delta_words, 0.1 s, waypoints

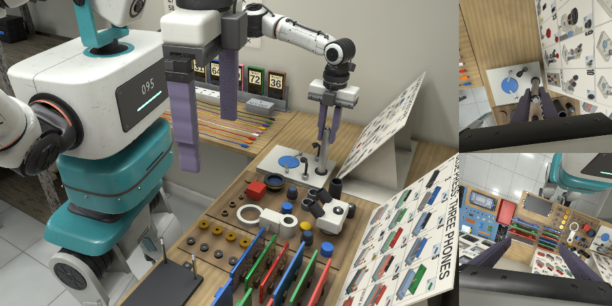R -28 247 420, 0 100 0, 33 0 94, 128. L 281 557 918, 0 100 0, 85 0 -53, 24. Base. Camera 1503, -1 55 83, 100 2 0

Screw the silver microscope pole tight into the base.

R down 1 L left 2 up 1 near 1 cw 15 tipleft 1 close 13 B500500500
